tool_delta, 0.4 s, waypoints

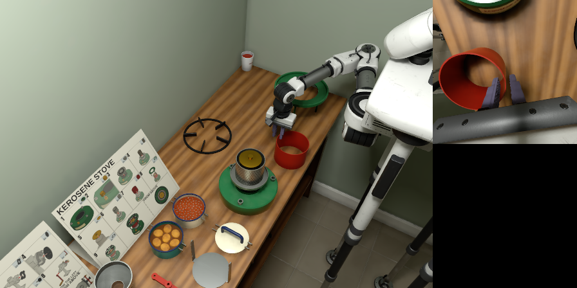R 250 1133 1086, 0 100 0, -89 0 46, 20. Base. Camera 2042, 0 74 67, 100 1 0

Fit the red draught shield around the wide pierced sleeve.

R500500510500500500500
